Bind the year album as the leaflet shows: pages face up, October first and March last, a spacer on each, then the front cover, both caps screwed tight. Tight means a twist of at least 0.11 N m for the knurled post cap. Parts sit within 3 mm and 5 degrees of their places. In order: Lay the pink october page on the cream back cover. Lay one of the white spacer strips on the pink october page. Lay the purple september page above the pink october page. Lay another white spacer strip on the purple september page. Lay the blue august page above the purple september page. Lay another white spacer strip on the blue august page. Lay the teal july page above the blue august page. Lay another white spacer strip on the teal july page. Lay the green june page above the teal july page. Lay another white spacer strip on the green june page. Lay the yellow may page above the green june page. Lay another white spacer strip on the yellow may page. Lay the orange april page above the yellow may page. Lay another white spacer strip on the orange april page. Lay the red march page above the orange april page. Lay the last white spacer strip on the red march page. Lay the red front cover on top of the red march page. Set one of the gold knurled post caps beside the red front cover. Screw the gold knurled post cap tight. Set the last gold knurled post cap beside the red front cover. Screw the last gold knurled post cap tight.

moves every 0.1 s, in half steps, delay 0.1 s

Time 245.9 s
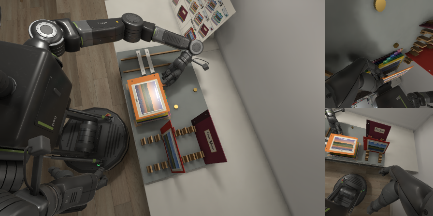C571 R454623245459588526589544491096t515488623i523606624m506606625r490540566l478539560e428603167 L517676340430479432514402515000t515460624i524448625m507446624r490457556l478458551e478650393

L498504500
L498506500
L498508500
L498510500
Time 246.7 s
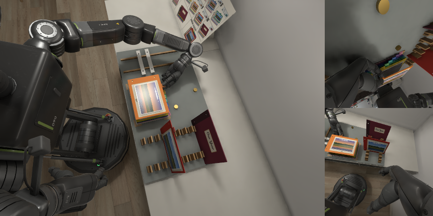C571 R454623245459588526589544491096t515488623i523606624m506606625r490540566l478539560e428603167 L517680340430479432514402515000t516460624i524448625m506447624r490457556l478458551e478652392

hold
hold
hold
L498498500t502491497i499504498m500503499
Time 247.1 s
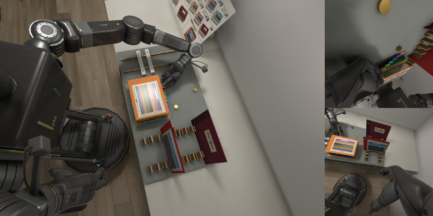C571 R454623245459588526589544491096t515488623i523606624m506606625r490540566l478539560e428603167 L517681340430479432514402515000t516460624i524448625m506447624r490457556l478458551e478652392

L498500500t499500500i500501500m500501500
Lt500501500i500499500m500499500
L498498500502502500500t500501500i500499500m500498500
L498496500504502498500t500501500i500498500m500497500
